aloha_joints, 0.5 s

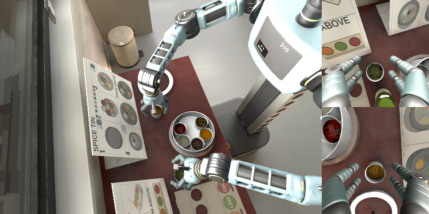R joints 75 13 -75 60 -105 86 -121, 580 -44 73, 3 13 -99, 97 -24 0, 68, tips 19 -42 131, 19 42 131, -19 42 131, -19 -42 131. L joints 95 61 -107 100 -100 45 -71, 588 253 103, 49 -23 -84, -41 -91 0, 61, tips 19 38 131, 19 -38 131, -19 -38 131, -19 38 131. Torso joints 715. Base. Camera 632 345 910, -8 -42 -90, -94 33 -7
[1.652, 1.067, -1.863, 1.739, -1.750, 0.794, -1.242, 0.54, 0.019, 0.038, 0.131, 0.019, -0.038, 0.131, -0.019, -0.038, 0.131, -0.019, 0.038, 0.131, 1.306, 0.221, -1.308, 1.047, -1.827, 1.493, -2.114, 0.61, 0.019, -0.042, 0.131, 0.019, 0.042, 0.131, -0.019, 0.042, 0.131, -0.019, -0.042, 0.131, 0.715, 0.000, 0.000, 0.000]

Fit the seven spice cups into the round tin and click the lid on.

[1.652, 1.068, -1.863, 1.740, -1.750, 0.794, -1.242, 0.54, 0.019, 0.038, 0.131, 0.019, -0.039, 0.131, -0.019, -0.038, 0.131, -0.019, 0.039, 0.131, 1.265, 0.220, -1.330, 1.039, -1.852, 1.436, -2.109, 0.61, 0.019, -0.042, 0.131, 0.019, 0.042, 0.131, -0.019, 0.042, 0.131, -0.019, -0.042, 0.131, 0.715, 0.000, 0.000, 0.000]
